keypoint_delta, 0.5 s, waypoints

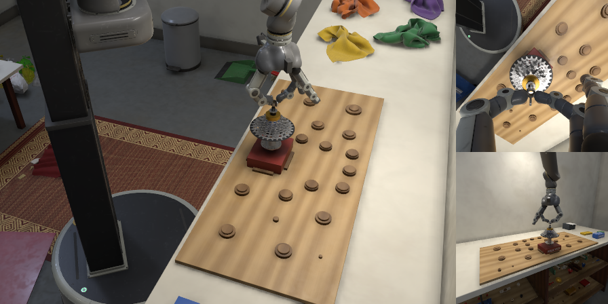R 119 718 1081, 0 100 0, 93 0 36, 10, tips 0 -19 158, 30 98 175, 0 14 160, -30 106 172. Base. Camera 924, 0 64 77, 100 1 0

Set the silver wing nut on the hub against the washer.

R499504501510501504491501497t500506497i500500500m500491496r500501499 B500500500
